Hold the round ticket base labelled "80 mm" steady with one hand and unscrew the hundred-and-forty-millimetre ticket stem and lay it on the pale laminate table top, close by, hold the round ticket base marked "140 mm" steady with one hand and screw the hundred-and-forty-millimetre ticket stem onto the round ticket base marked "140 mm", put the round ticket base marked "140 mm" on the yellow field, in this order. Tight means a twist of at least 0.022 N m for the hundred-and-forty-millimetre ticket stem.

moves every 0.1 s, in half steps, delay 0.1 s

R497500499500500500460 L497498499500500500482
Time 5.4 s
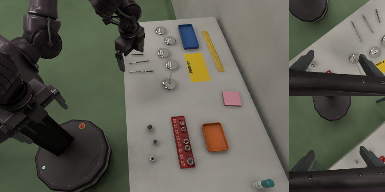C559 R435611301500600500557500582110e366535258 L488633377500600500557500582110e429553424

R496500500500522500460 L497498499500526500500
R496498500500554500460 L496498500500568500500
R497498499500574500500 L496498500500594500500e498496496
R497498499500580500460 L497498499499600498500e503502501
R497500499499580498460 L498498501499600498500
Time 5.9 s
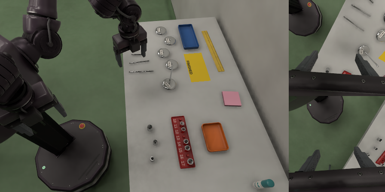C559 R435610301500600500590500544069e370537256 L488633376500600500595500533092e428552423

R496500502499580498461 L498500501500600500500e504498498
R496500500500580500500 L496498500500600500500e510506502
R497498499500580500500e510506498 L497498499500602500500
R497498499500580500500e503500503 L497498499499602498500e501498497
R496498500500582500500 L496498500499600498500e506504504
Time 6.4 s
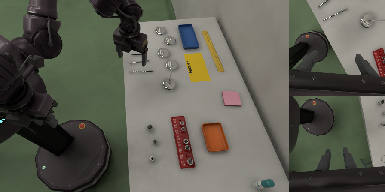C559 R435610301500600500595500469030e373539254 L488633377500600500580500441092e428552423

R496500500500582500500e503500501 L496498500500600500500
R497500499500580500500 L497498499500602500500e499492492
R497500499499580498500e498498505 L497498499500602500500e505504502
R497498499499580498500 L497498499499600498500
R496498500500580500500e498498505 L503504503498576494500
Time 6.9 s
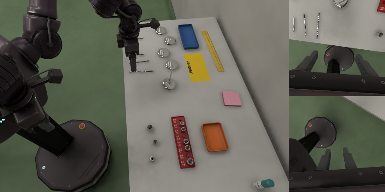C559 R435611301500600499546499411030e373539253 L488633376500600499497499400092e428552423

R496500500500580500500 L510512509494542492500
R496500500500580500500e502498504 L521520515488522486500e494538537
R498500501500580500500 L530528520482518483500e492560555
R498498501500580500500e500498504 L535532522481520480500e486560551
R498498501500580500500 L535532522483522479500e478546537
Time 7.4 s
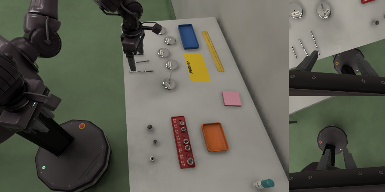C559 R435611301499600500471500404030e373539254 L495640381511598486468490406092e425562433

R495498498499582498500e503500501 L532530519483522479500
R495500498499582498500e500498504 L532528519482520477500
R497500497500580500500e500498504 L533528523484520476500
R497500499500580500500e502500506 L533528523484520476500
R498498501500580500500 L535530522484520476500
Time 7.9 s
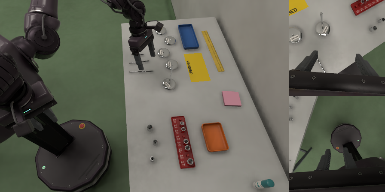C559 R435611301500600500412500452030e373539254 L505649387525590466447484417092e418571439

R498498501500580500500e503500503 L535530522485520474500
R497500499500580500500e500498504 L534528520487518473500
R495500498500580500500e498496505 L533526521487518473500
R495498498500580500500 L531528522487518473500
R496498500500582500500e505500502 L533530521487518473500
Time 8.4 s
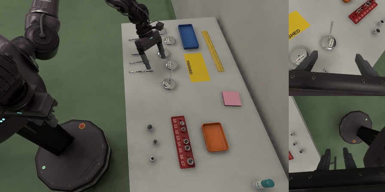C559 R435610301500600500404500526030e373539253 L516658393538577448429488431092e417578442

R498500501500582500500e502500504 L534538510487516473500e525530509
R497500499500580500500e500498506 L533548497487516473500
R497500499500580500500e502500504 L530552483489514474500
R497498499500580500500e500498504 L524550475492508480500
R496498500500558500500e497496508 L513534479495504489500
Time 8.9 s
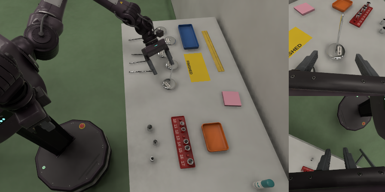C559 R435611301500600500450500586030e373539253 L525671391546560434418499442092e426588444

R495498498500526500500 L502512490
hold
R496500500
hold
hold
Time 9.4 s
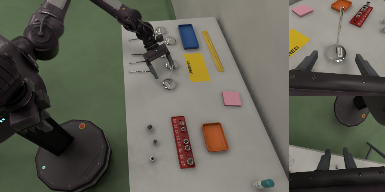C559 R435611301500600500460500592030e372539254 L525673390546559434418500443092e427589444

L497498499
R496498500 L496496500
R493498499
hold
hold
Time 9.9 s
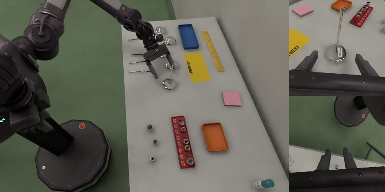C559 R435610301500600500460500592030e372539253 L525672390546559434418500443092e427589444

hold
L508518484500500500496
L520538470
L524540469499498498500
L519534473
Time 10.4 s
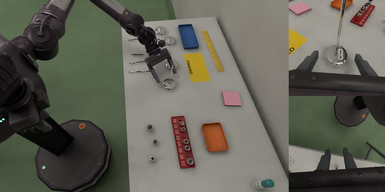C559 R435611301499600500460500592030e372539254 L529679385546559434418500442088e434593443

L512526478
L507518484
L501508493
L499500498
hold
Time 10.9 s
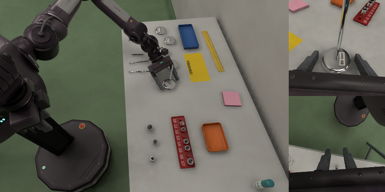C559 R435610301500600500460500592030e372539253 L532684381547558434418500442088e438596442

hold
L497498499500500500460
L497498499500500500460
L497498499502500499460
hold
L498496501500500500460
L496498502500500500490
L497498499499500498490
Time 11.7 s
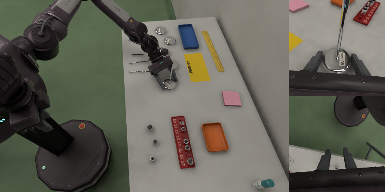C559 R435611301499600500460500592030e372539253 L532684381547559434418500442069e438595442

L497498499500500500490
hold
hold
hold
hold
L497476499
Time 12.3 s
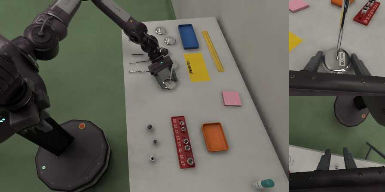C559 R435610301499600500460500592030e372539253 L532684381547559434418500442069e438595442

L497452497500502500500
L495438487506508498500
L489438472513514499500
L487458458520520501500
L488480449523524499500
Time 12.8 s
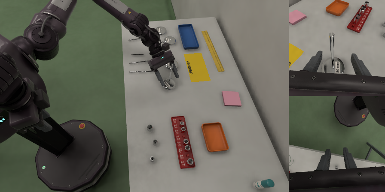C559 R434610301500600500460500592030e372539253 L530671376541564435413506451066e435591442

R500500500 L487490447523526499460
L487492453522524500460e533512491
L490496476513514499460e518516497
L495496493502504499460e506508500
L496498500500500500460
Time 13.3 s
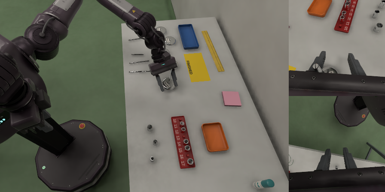C559 R435611301499600500460500592030e372539254 L528669367531573439407512467040e440593441

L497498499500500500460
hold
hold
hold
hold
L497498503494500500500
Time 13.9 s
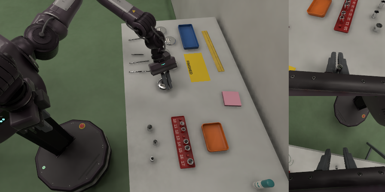C559 R435611301499600500460500592030e372539253 L528669367531573439407512467005e441593441

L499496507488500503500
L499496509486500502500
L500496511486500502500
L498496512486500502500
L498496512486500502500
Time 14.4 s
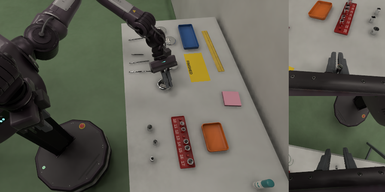C559 R435611301499600500460500592030e372539253 L528669369529565430406505466005e439593441

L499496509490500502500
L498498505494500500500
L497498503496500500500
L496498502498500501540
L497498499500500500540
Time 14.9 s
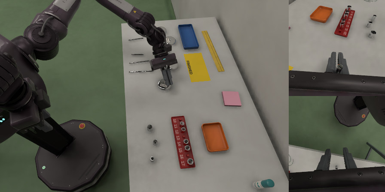C559 R435611301500600500460500592030e372539253 L528668371528559425406501465005e439593442

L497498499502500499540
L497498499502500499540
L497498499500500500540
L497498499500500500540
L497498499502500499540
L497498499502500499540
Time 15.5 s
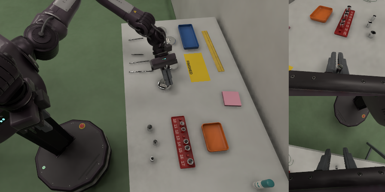C559 R435611301499600500460500592030e372539253 L528668371528560425406501465005e439593442

L497498499500500500540
L497498499499500498540
L497498499499500498540
L497498499500500500540
L497498499500500500531
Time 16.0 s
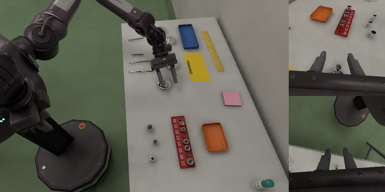C559 R435611301500600500460500592030e372539253 L528668371529560425406501465066e439593442

hold
hold
hold
L496498502
L491506519500498500500
L483514537498498501500
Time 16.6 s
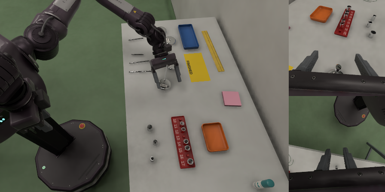C559 R435611301499600500460500592030e372539253 L528669371529560425406501465090e438593442

L478520546
L478528546498498501500
L479534543
L480534536
L488520522
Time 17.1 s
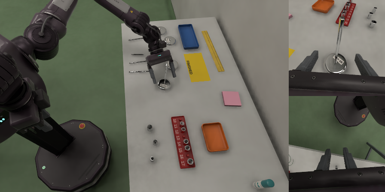C559 R435610301500600500460500592030e372539253 L523677383529559425407500464090e435592443

L494506507
hold
hold
hold
hold
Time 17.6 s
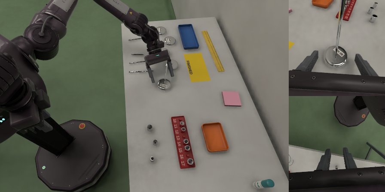C559 R435611301499600500460500592030e372539253 L523678385529559425407500464090e435592443

L500504496500500500497
L504512488500500500497
L505514485
L505514487
L504514490
L504512490
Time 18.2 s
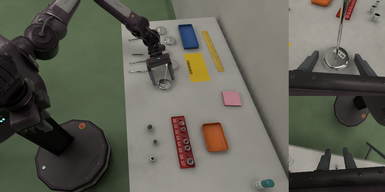C559 R435611301499600500460500592030e372539253 L524682382529559425407500464087e439594442

L501506493
L498500496
hold
hold
L497498499499500498460
L497498499499500498460
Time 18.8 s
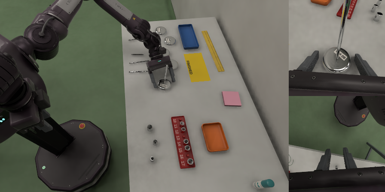C559 R435611301500600500460500592030e372539253 L525684381529559425407500464087e440595441

L497498499500500500460
L497498499500500500460
L497498499500500500460
L497498499500500500490
L497498499500500500490
L497498499500502500490
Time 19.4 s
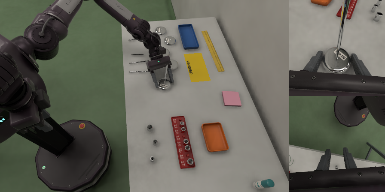C559 R435611301499600500460500592030e372539253 L525684381529559424407500464069e440595441

hold
L497498499500500500500
hold
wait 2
R513504499506506498500 L498474501
R531508496512514497500 L497450497e477494507
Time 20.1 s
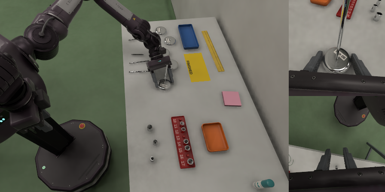C559 R436611301500600502461499592030e373539252 L525682381529559424407500464069e439594442

R547512494518520497500 L496436480507508497500e484484502
R557514492520524496500 L494436464516516496500e498480496
R563514491522524495500 L489458448523520497500e513492495
R564514493524526495500 L490476439524524495500e530502490
R563514496524526495500 L491486437524526495500
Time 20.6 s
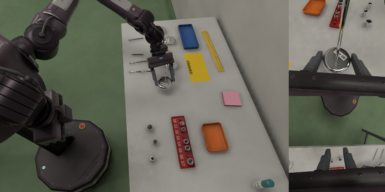C559 R453615299506598520482481597030e382548243 L523670371521569431403508479069e439591441

R562514494522524495500 L491488437526526496500
R562514494522524495500 L489488435526528496500
R562514494521526493500 L489488435524528496500
R563512491521526493500 L489488437523528497500
R563512491524526495500e523540482 L490486439523528499500
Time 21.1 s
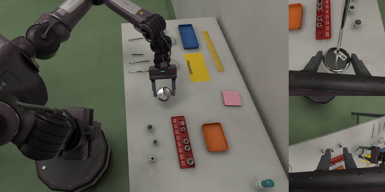C559 R471619297517591537504462592030e389559236 L521668353507584446401513508069e455600434

R563512491524526495500 L489486437523528499500
R562512492522524495500 L487488438522530500500e582562425
R549508493517520495500 L489488448516526502500e562522435
R537506496513516495500 L492490460512520502500e548484450
R529504497511512495500e519536494 L491488469511516500500e535470460
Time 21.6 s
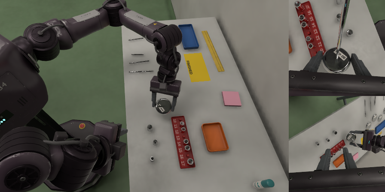C559 R487623295529582548520445581030e394569232 L519665338495592461406509534069e472609419

R527504497512512497500e524542495 L491490467511516500500e534462456
R533506495512514497500e524542495 L491490458513520501500e538450439
R534508494512514497500e523540499 L493486447518526501500e543440422
R526520506e525534507 L486484441518524501500e539446417
R517532521e525526513 L477486440513520501500e529456423
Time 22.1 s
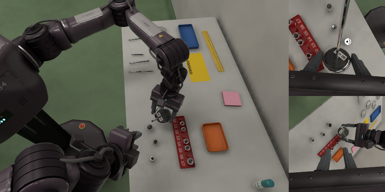C559 R497626294536577553527437573030e399579230 L517663326487596476415502553069e481596402

R508522520e518514512 L473490451506512500500e517468446
L474494463e508478466
R494498502 L483496479e504490483
L492496492e504496488
hold
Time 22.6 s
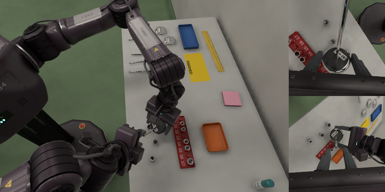C559 R498629297537577553527437573030e401581232 L512662317486597480418500557069e483590395

R497500499
hold
hold
hold
R493496499 L494496500
hold
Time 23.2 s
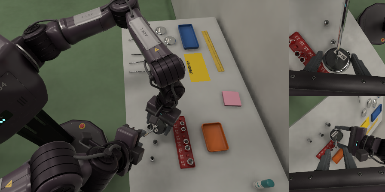C559 R498629297537577553527437573030e401581231 L512662317486597479418501557069e483590395

hold
hold
R505520513502502499488 L497496499
R513542527501502497500e528540515
R517550532e533542521
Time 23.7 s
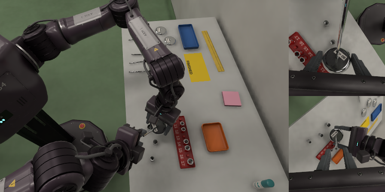C559 R500633300537576553527437573030e403585232 L512662317486597479418501557069e483590395

R516542528
R507524517
hold
R496496500
hold
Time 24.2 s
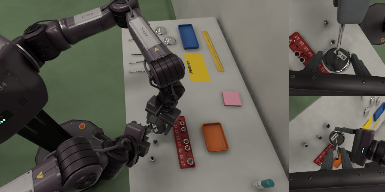C559 R502639304538576553527437573018e407588235 L512662317486597479418501557069e483590395

hold
hold
R497498499
R497498499500500500482
hold
hold
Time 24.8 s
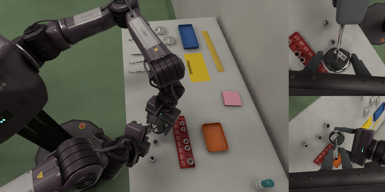C559 R503639304538576553527437573018e407588235 L512662317486597479418501557069e483590395

hold
hold
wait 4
R496498500
R496498500498494494500
R496498500483464475500
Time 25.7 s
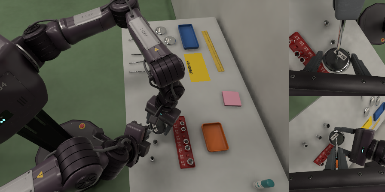C559 R502639304538576552527437573005e407588235 L512662317486597480418501557069e483590395

R496496500468434455500
R496496500462420444500
R496498500460416441500e494462511
R496498500460416441500
R496496500461418442500
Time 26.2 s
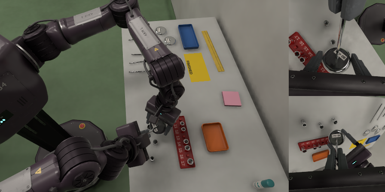C559 R502639304538576553449469581005e405579237 L512662317486597479418501557069e483590395

R496496500461418442500
R496496500460418441500e495464519
R496496500460418441500
R495496498459418443500
R495496498459418443500
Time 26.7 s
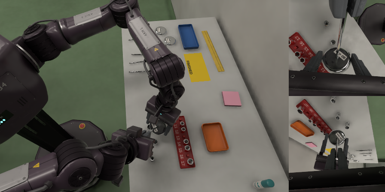C559 R502639304537576553407533518005e403570241 L512662317486597479418501558069e483591395

R497498497461418442500
R497498497460418441500e500472530
R497496497460418441500
R496496500459418441500e503484523
R496496500460420441500e504496509
